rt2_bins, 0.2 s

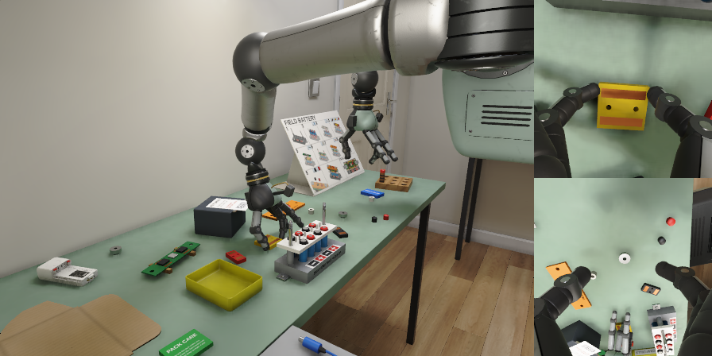R 447 -320 176, 0 0 -100, -99 17 -1, 66, tips 0 -43 141, 23 103 129, 0 41 143, -23 103 129. L 518 30 18, -31 1 -95, 1 100 0, 48, tips 0 35 145, 23 -97 134, 0 -31 146, -23 -97 134. Base. Camera -1 737 428, 58 -77 -27, -80 -60 -1

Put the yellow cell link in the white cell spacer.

0 128 128 128 128 128 128 121 128 128 128 128 128 128 128 128 128 128 128 128 128 128 138 128 128 128 187 128 127 128 128 131 130 128 128 128 128 131 130 128 128 128
